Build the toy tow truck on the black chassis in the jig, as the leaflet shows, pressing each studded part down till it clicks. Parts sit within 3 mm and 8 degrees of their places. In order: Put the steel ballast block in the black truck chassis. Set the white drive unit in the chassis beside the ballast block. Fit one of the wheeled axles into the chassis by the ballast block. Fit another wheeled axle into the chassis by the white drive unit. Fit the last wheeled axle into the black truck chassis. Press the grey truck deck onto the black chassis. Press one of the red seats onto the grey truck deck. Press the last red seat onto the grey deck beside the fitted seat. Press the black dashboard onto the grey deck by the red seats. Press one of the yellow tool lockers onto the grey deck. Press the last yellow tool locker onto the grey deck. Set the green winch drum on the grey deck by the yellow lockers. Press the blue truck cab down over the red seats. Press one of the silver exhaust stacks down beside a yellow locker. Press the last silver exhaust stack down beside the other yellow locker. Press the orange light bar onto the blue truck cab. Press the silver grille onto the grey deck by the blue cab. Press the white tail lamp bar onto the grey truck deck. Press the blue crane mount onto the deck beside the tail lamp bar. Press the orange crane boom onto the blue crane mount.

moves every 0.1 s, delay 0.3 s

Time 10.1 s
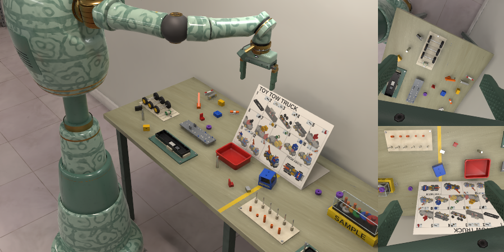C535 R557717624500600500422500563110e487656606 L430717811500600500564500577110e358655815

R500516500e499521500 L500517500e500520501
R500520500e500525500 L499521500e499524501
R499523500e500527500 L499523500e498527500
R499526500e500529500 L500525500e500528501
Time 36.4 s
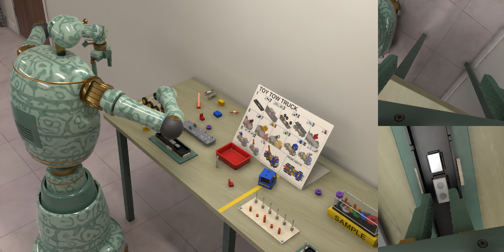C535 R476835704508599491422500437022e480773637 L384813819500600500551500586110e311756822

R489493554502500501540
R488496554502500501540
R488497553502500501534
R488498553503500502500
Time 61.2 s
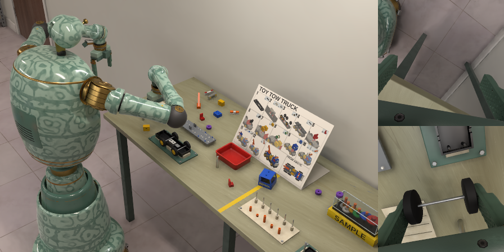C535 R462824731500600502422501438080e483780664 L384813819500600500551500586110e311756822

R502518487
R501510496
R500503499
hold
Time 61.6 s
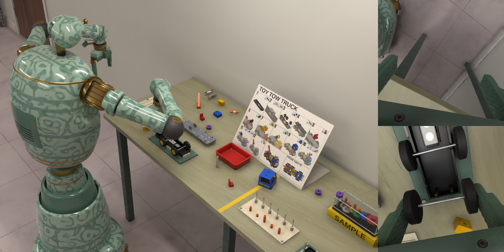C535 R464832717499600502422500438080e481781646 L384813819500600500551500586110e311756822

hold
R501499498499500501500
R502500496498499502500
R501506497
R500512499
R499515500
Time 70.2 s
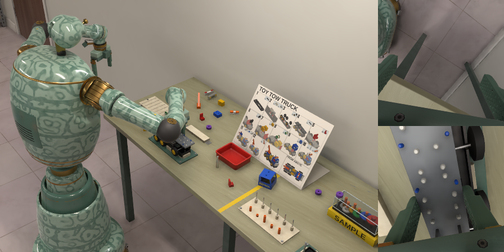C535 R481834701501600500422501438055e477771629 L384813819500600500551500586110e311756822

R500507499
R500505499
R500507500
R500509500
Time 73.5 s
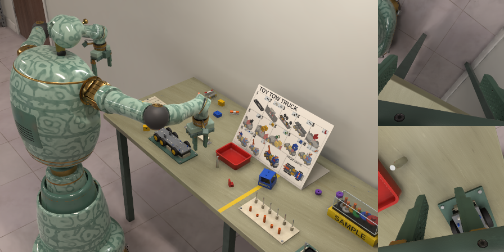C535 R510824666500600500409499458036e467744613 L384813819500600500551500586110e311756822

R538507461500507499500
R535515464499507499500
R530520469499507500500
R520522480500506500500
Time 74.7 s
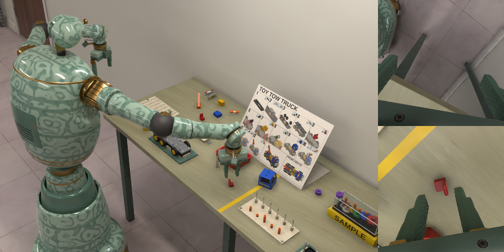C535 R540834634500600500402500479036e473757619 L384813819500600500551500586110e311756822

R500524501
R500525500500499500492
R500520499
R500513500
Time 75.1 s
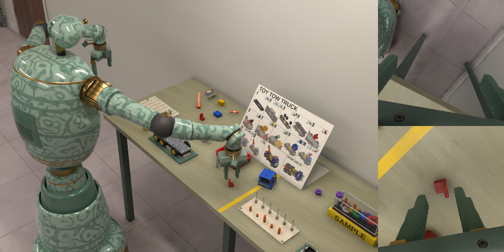C535 R540838635500600500402500479036e473760620 L384813819500600500551500586110e311756822

R500506500
R500503500
hold
hold
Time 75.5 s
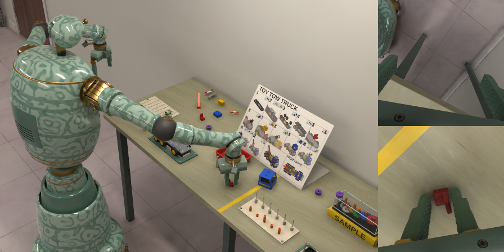C535 R541847635500600500402500478028e474765622 L384813819500600500551500586110e311756822

R499499499500500500472
hold
hold
hold
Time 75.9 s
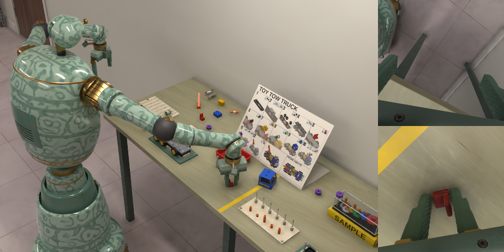C535 R541848635500600500402500478028e474765622 L384813819500600500551500586110e311756822

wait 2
R500490500500503500500
R498479502500506500500
R492467508500510500500
R485461515500514500500
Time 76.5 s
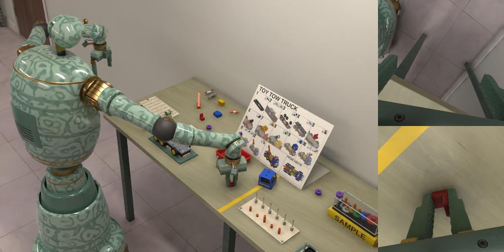C535 R540848635500600500402500478019e474765622 L384813819500600500551500586110e311756822

R477464523500517500500
R470471530501518501500
R466479535501517501500
R464485538501517501500e493487493
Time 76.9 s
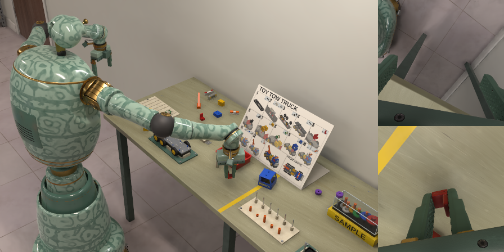C535 R538836638501600499400501492019e472756618 L384813819500600500551500586110e311756822

R464490538501517501500e496493496
R463493539501518501500
R462495539500518501500
R463496540500517500500
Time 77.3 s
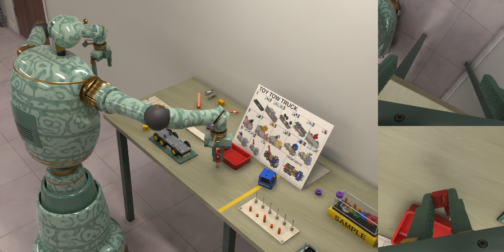C535 R525826652501600500401501517019e468746613 L384813819500600500551500586110e311756822

R463496540501517500500
R463497539501517501500
R462501539500517501500
R463505539500517500500
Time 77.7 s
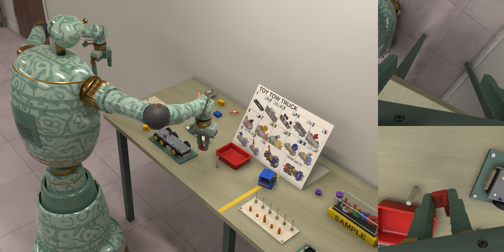C535 R510823668500600499409501541019e468745614 L384813819500600500551500586110e311756822

R467511535501518500500
R473516528501517500500
R483519518500514500500
R492517509500510500500
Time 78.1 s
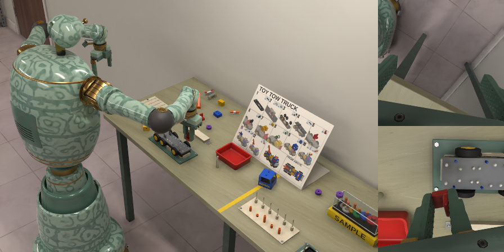C535 R494824685500600499422501562019e472753618 L384813819500600500551500586110e311756822

R497510503501506500500
hold
R500499499500500500500
hold
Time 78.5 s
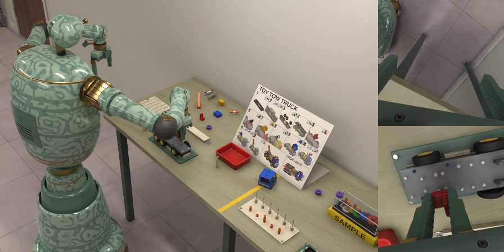C535 R486831693500600499436500577019e475764623 L384813819500600500551500586110e311756822

R500500500
hold
R500505500
R501510500501500500500
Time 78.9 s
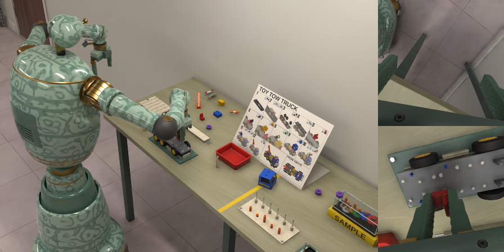C535 R486831693500600500437500578019e475764623 L384813819500600500551500586110e311756822

R501510500
R501506500
R500504500
R499504500
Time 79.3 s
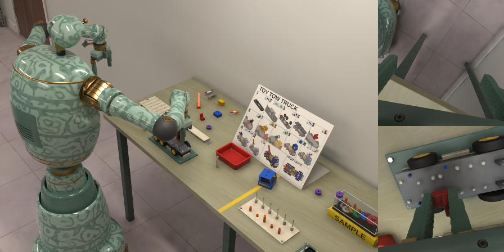C535 R486834694500600500437500578019e475765623 L384813819500600500551500586110e311756822

R499505499
R500507500
R500509500
R500511500
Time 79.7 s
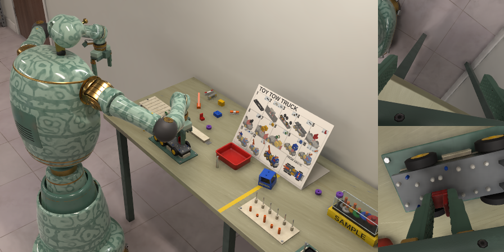C535 R487836694500600501437499578019e475766623 L384813819500600500551500586110e311756822

R500513500
R500514500
hold
R502501500 L502500500
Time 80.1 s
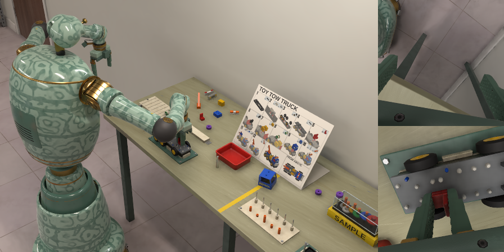C535 R486837694500600501437499578019e474767623 L384813819500600500551500586110e311756822

hold
hold
hold
hold
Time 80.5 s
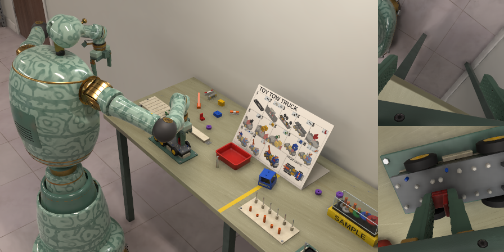C535 R486837694500600500437500578019e475767623 L384813819500600500551500586110e311756822

hold
R501502501501500499500
hold
R501502500501500499510
R501501500501500499506
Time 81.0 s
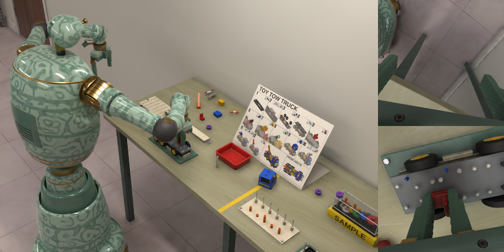C535 R487837694499600500437499578019e475767623 L384813819500600500551500586110e311756822

hold
R501501501
R501500501500501500500
hold
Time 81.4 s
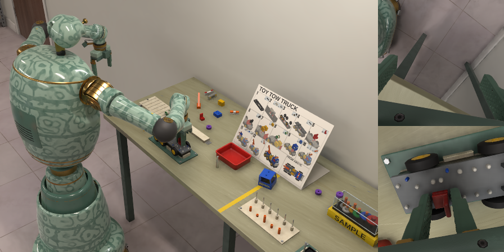C535 R487837693500600501437500578025e474767623 L384813819500600500551500586110e311756822

hold
hold
hold
hold
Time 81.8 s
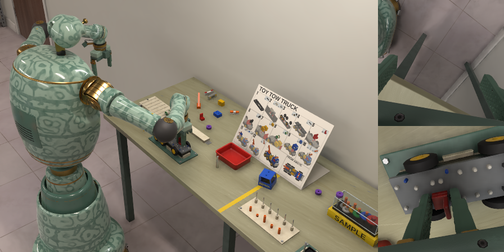C535 R487837694500600501437500578025e475767623 L384813819500600500551500586110e311756822

hold
hold
hold
hold
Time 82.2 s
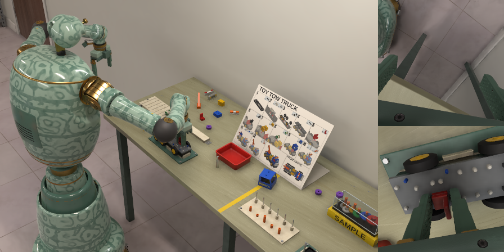C535 R487837694500600501437500578025e475767623 L384813819500600500551500586110e311756822

hold
hold
hold
hold
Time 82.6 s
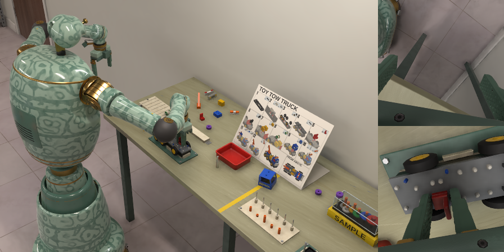C535 R487837694500600501437500578025e475767623 L384813819500600500551500586110e311756822

R500490500
R500478500
R501463502
R502454505
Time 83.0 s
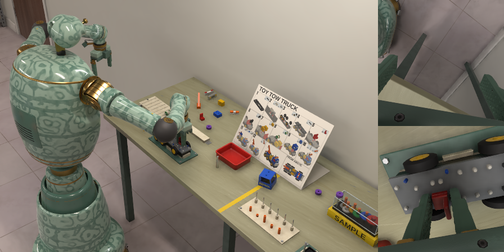C535 R487837694500600501437500578025e475767623 L384813819500600500551500586110e311756822

R505455515
R509462526500501500500
R514476537
R518490544500501500511
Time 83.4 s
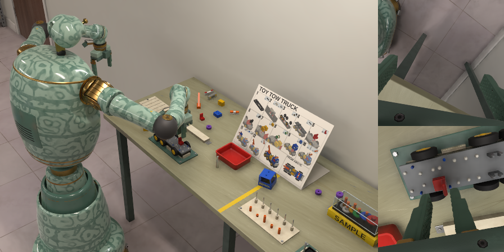C535 R487824695501600501438500578025e475763623 L384813819500600500551500586110e311756822

R519502548
R518510548
R518515547500501500500
R518518546
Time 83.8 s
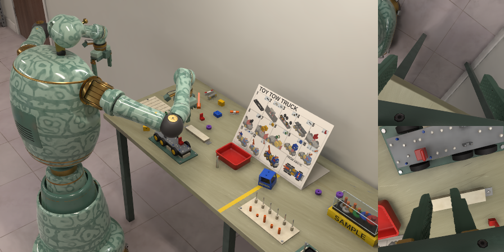C535 R493813709500600501438499579034e481772638 L384813819500600500551500586110e311756822

R518519545
R517519545e492517552
R517520545500501499500
R517521544
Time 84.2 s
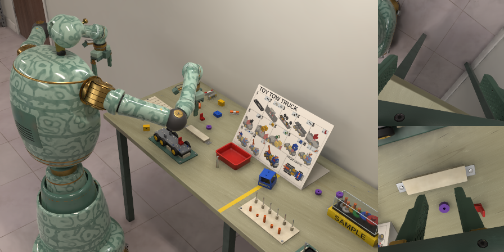C535 R501818728499600500439499580036e483779659 L384813819500600500551500586110e311756822

R516521541
R514519536
R510516526
R506513516
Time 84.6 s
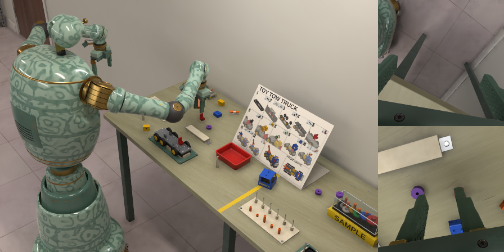C535 R509827747499600500440500580036e479784682 L384813819500600500551500586110e311756822

R503508507
hold
hold
hold
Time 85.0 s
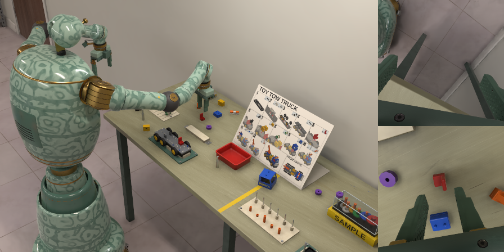C535 R513834758499600500440500580036e475782697 L384813819500600500551500586110e311756822

R499508497500504500500
R498516494500507500500
R499523495
R500525498500502500492
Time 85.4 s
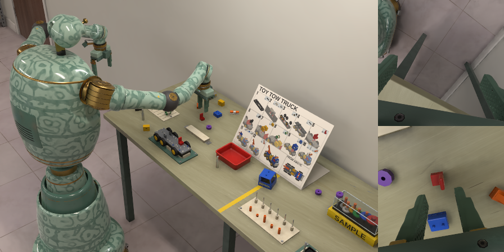C535 R513834759500600500440500580036e474782698 L384813819500600500551500586110e311756822

R500520499
R499512500
R499506500
R500503500
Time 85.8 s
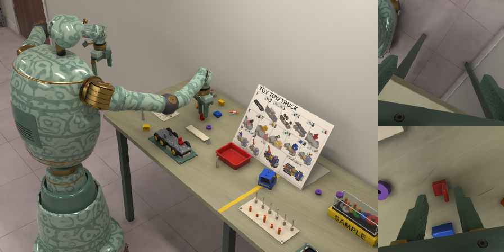C535 R513843757500600500445500584028e473786697 L384813819500600500551500586110e311756822

R500501500
hold
R500499499501500500472
R500499499
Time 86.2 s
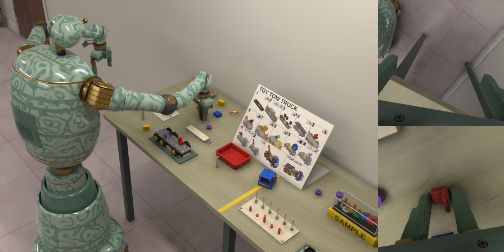C535 R513847757500600500446500584028e472787698 L384813819500600500551500586110e311756822

hold
hold
hold
hold
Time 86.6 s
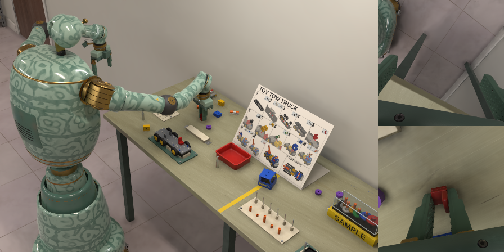C535 R513847757500600501446499584019e472787697 L384813819500600500551500586110e311756822

R499490499
R498479498500499500500
R496467491
R492461481499499500500
R487462470499498500500
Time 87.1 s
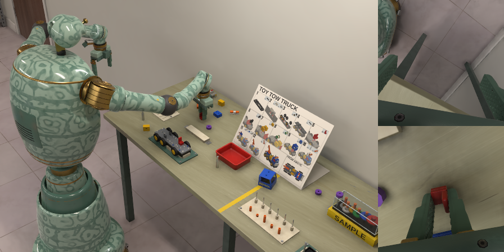C535 R513844757500600501446499584019e473787697 L384813819500600500551500586110e311756822

R482468462
R480475457500499501500
R479481455500499501500
R477486452499498501500
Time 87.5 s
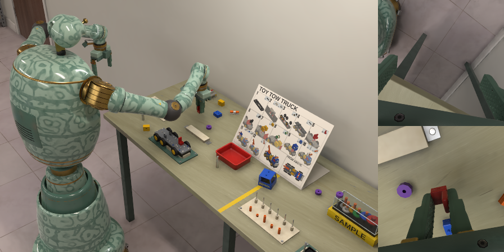C535 R509829749501600501444500583019e477787686 L384813819500600500551500586110e311756822

R476489452
R477491451499499502500
R477492451499499502500
R477494451
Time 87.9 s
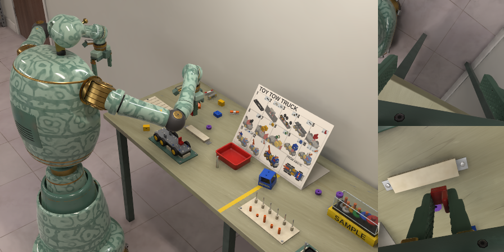C535 R500822730502600501442500581019e482784663 L384813819500600500551500586110e311756822

R477497451500498501500e489478447
R477503451
R478510453
R482519462499498501500
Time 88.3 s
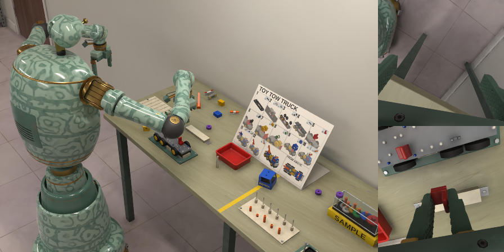C535 R490819710501600501441500581019e480776641 L384813819500600500551500586110e311756822

R487526472
R493526484
R497520493501499500500
R499511497
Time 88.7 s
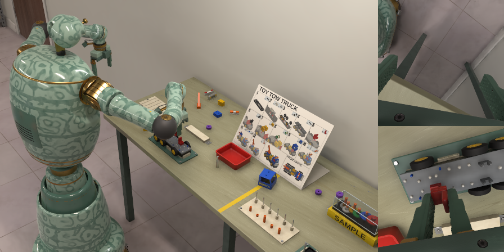C535 R482825692501600501438500579019e474762621 L384813819500600500551500586110e311756822

hold
hold
hold
R504499502499500501500
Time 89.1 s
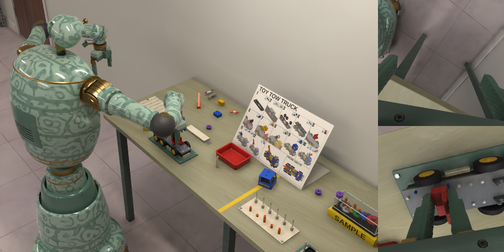C535 R481832689500600501438499578019e473758619 L384813819500600500551500586110e311756822

R508501504
R507506504
R503511501
R500510499
R500507500
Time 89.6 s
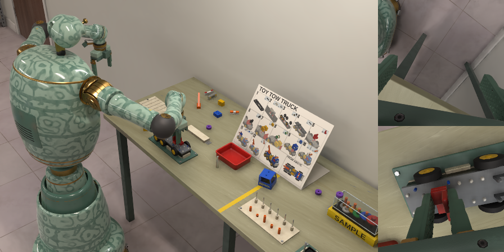C535 R482832690499600500438499578019e473760620 L384813819500600500551500586110e311756822

R499506500
R499507500
R500509500
R500511500
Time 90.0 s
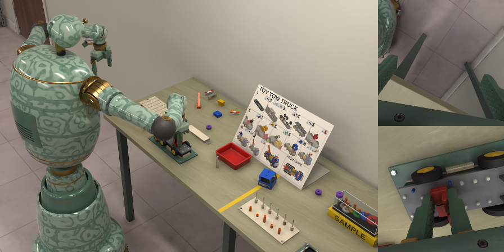C535 R483836690499600500438499578019e473763620 L384813819500600500551500586110e311756822

R500513500
R500514500
hold
hold
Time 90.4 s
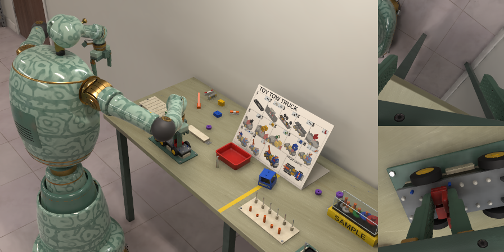C535 R483837690500600500438500578019e473764621 L384813819500600500551500586110e311756822

R500508500
R500502500
R499501500
R499500500500500500510
R499500500500500500506
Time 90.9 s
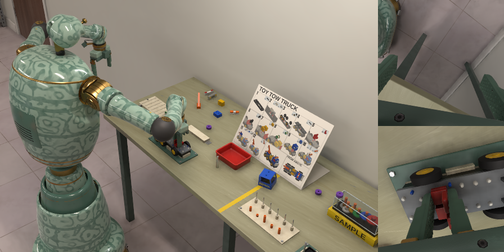C535 R483837690500600500438500578019e473764621 L384813819500600500551500586110e311756822

hold
R500500500
hold
hold
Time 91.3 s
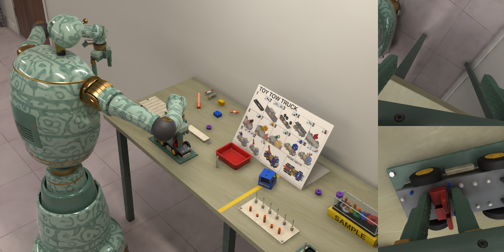C535 R483837691500600500438500578027e473764621 L384813819500600500551500586110e311756822

R500489500
R500477500
R499463501500496500500
R498454502500492500500
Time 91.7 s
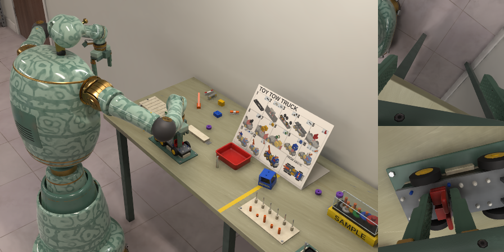C535 R483837691500600500438500578025e473764621 L384813819500600500551500586110e311756822

R495453507500489501500
R491461514500487501500
R484479525500486501500
R479496536499486500529
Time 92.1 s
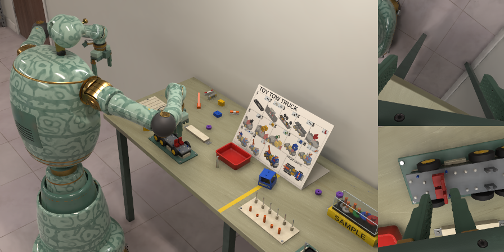C535 R482820691500600500432500573025e473758620 L384813819500600500551500586110e311756822

R475506543499485500500
R473508547500485500500
R472509547500486500500
R472509547500486500500
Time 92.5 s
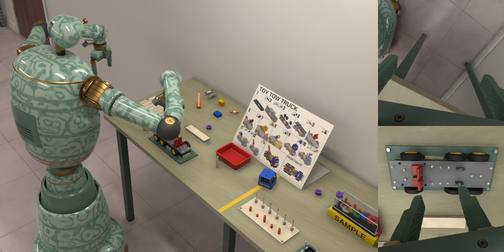C535 R476813703499600500419500558054e477769629 L384813819500600500551500586110e311756822

R472508546501486500500
R472508547501486500500
R472508546501486500500
R472509546500486500500
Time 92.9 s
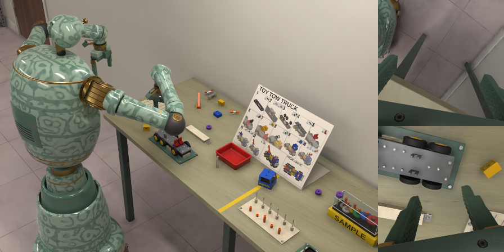C535 R464817723500600499408500540054e482781653 L384813819500600500551500586110e311756822

R473509546500487500500e488505550
R473509547501486500500e484505548
R472509547501486501500e479509547
R472509546501486501500e474511545
